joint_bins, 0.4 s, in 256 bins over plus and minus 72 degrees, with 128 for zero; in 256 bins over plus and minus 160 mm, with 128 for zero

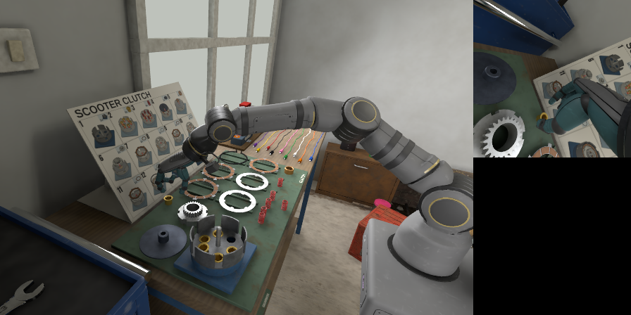R joints 16 58 60 63 -62 45 13, 659 175 896, 8 -8 -99, 88 47 4, 21, tips 13 16 104, 13 63 105, 5 37 63. Torso joints 454. Base. Camera 303 620 1279, 35 -82 -45, -90 -42 7

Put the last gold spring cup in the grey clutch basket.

123 140 131 108 132 134 101 68 128 128 128 128 128 128 128 128 128 128 128 128 128
